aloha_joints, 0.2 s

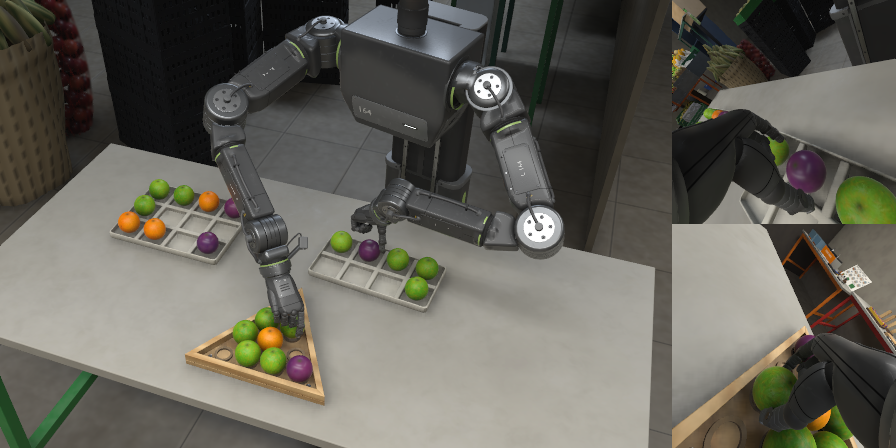R joints 81 15 -114 75 83 -25 7, 553 41 51, 0 0 -100, 51 86 0, 31, tips 12 8 104, 13 66 105, 5 38 53, -9 35 47, -18 35 43. L joints 46 47 -84 133 68 -58 -31, 248 40 74, 0 0 -100, 35 94 0, 47, tips 13 2 105, 13 -80 105, 5 -36 62, -8 -34 55, -18 -33 50. Torso joints 784. Base. Camera 1379 689 1191, -64 -42 -64, -56 83 1
[0.804, 0.816, -1.462, 2.322, 1.194, -1.013, -0.547, 0.59, 0.013, 0.002, 0.105, 0.013, -0.080, 0.105, 0.005, -0.036, 0.062, -0.008, -0.034, 0.055, -0.018, -0.033, 0.050, 1.418, 0.262, -1.997, 1.317, 1.444, -0.442, 0.130, 0.39, 0.012, 0.008, 0.104, 0.013, 0.066, 0.105, 0.005, 0.038, 0.053, -0.009, 0.035, 0.047, -0.018, 0.035, 0.043, 0.784, 0.000, 0.000, 0.000]

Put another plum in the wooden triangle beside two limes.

[0.804, 0.808, -1.463, 2.319, 1.189, -1.015, -0.542, 0.59, 0.013, 0.002, 0.105, 0.013, -0.080, 0.105, 0.005, -0.036, 0.062, -0.008, -0.034, 0.055, -0.017, -0.033, 0.049, 1.418, 0.266, -1.997, 1.320, 1.443, -0.442, 0.131, 0.20, 0.014, 0.020, 0.104, 0.014, 0.054, 0.104, 0.005, 0.038, 0.053, -0.009, 0.035, 0.047, -0.018, 0.035, 0.043, 0.784, 0.000, 0.000, 0.000]
